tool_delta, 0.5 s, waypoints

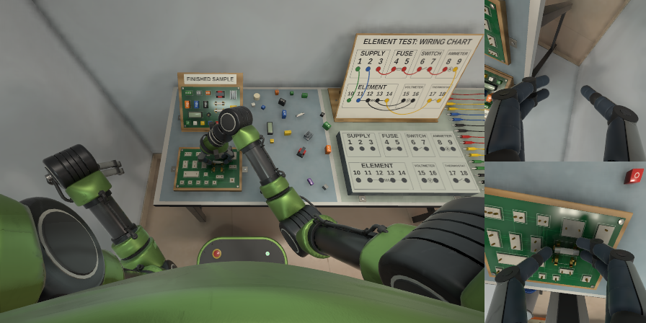R -91 739 348, -2 100 0, 97 2 24, 39, tips 0 -29 145, 12 25 146, -12 30 147. L -419 652 261, 3 91 42, -93 18 -33, 48, tips 0 33 145, 12 -32 147, -12 -32 147. Base. Head 0 65. Camera 741, 0 91 42, 100 0 0

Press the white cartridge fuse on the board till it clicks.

R500499492500500500503t500498501i500504501m500499500 L500500500t500500500i500500500m500500500 B500500500
